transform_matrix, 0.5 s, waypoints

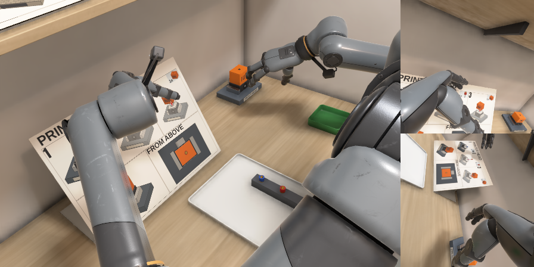R 497 -283 151, 44 -24 -87, 70 70 16, 85, tips 17 -3 124, 28 98 125, 6 99 125, -13 40 66. L 557 106 308, 16 -81 -56, -99 -16 -5, 96, tips 17 13 122, 29 -106 123, 6 -107 125, -18 -107 121. Base. Camera 56 504 684, 53 -57 -63, -77 -63 -7
right matrix: -0.566 0.700 0.436 0.497 0.678 0.696 -0.236 -0.283 -0.468 0.163 -0.868 0.151; gripper: 0.085; thumb: 0.017 -0.003 0.124; index: 0.028 0.098 0.125; middle: 0.006 0.099 0.125; ring: -0.013 0.040 0.066
left matrix: 0.051 -0.986 0.161 0.557 -0.559 -0.161 -0.813 0.106 0.828 -0.048 -0.559 0.308; gripper: 0.096; thumb: 0.017 0.013 0.122; index: 0.029 -0.106 0.123; middle: 0.006 -0.107 0.125; ring: -0.018 -0.107 0.121
base: 0.000 0.000 0.000

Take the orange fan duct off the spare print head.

right matrix: -0.251 0.954 0.167 0.523 0.957 0.270 -0.104 -0.321 -0.144 0.134 -0.980 0.152; gripper: 0.088; thumb: 0.017 -0.006 0.123; index: 0.029 0.099 0.125
left matrix: 0.051 -0.986 0.160 0.557 -0.559 -0.161 -0.814 0.106 0.828 -0.048 -0.559 0.308
